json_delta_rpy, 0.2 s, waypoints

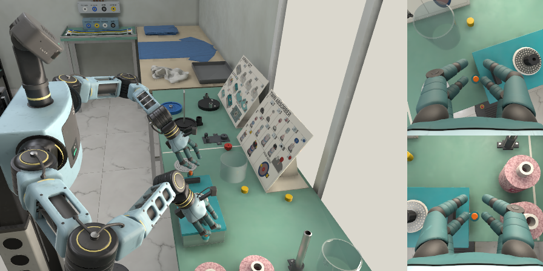R 519 -228 122, 57 0 -82, 0 -100 0, 24, tips 18 -20 132, 19 20 131, -19 20 131, -19 -19 131. L 519 78 139, 54 -20 -82, -34 -94 0, 25, tips 18 21 132, 19 -20 132, -19 -21 132, -19 18 131. Base. Camera 335 -891 885, 19 82 -54, 98 -20 3

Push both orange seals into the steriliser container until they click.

{"right": {"position": {"x": -11.8, "y": -8.2, "z": 45.0}, "rotation": {"roll": 0.0, "pitch": -0.3, "yaw": 0.0}, "grip": 0.46, "thumb": {"thumb_x": 0.0, "thumb_y": -13.5, "thumb_z": -0.3}, "index": {"index_x": 0.0, "index_y": 14.3, "index_z": -0.1}, "middle": {"middle_x": 0.0, "middle_y": 16.3, "middle_z": -0.3}, "ring": {"ring_x": 0.0, "ring_y": -17.0, "ring_z": -0.4}}, "left": {"position": {"x": -23.5, "y": 18.1, "z": 41.6}, "rotation": {"roll": 0.0, "pitch": -0.1, "yaw": 0.0}, "grip": 0.48, "thumb": {"thumb_x": 0.0, "thumb_y": 13.9, "thumb_z": -0.2}, "index": {"index_x": 0.0, "index_y": -15.2, "index_z": -0.1}, "middle": {"middle_x": 0.0, "middle_y": -14.4, "middle_z": -0.2}, "ring": {"ring_x": 0.0, "ring_y": 16.9, "ring_z": -0.2}}, "base": {"forward": 0.1, "left": 0.2, "turn_left": 0.0}}
